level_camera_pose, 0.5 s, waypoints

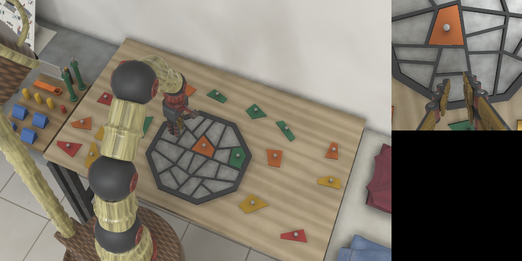R -77 1480 929, 1 100 0, -54 1 -84, 25. Base. Camera 1550, -1 85 53, 100 1 0
R481870482501600500446501416025 B500500500

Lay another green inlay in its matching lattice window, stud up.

R449872496500600500447500416025 B499500500
